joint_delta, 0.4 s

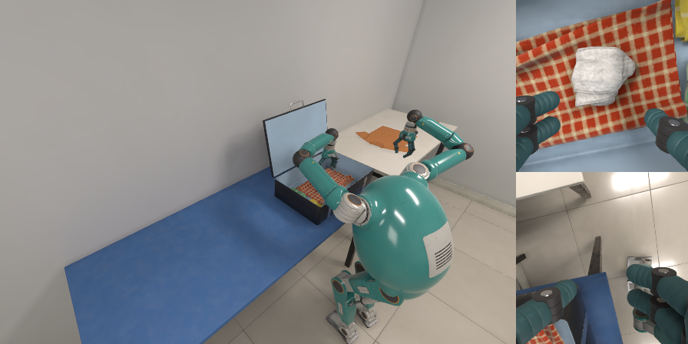R joints 135 129 -77 120 -64 114 25, 297 -456 252, 0 0 -100, -100 0 0, 41, tips 0 -30 145, 12 28 146, -12 29 147. L joints 130 35 -77 83 -76 93 161, 497 -45 165, 0 0 -100, 11 99 0, 69, tips 0 44 145, 12 -42 147, -12 -43 146. Torso joints 365. Base. Camera -397 954 1011, 72 -41 -56, -51 -86 -1

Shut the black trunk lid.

R499499499500500499501500t500500500i500500500m500501500 L654464447466482582351466t500481500i500518500m500518500 B500500500
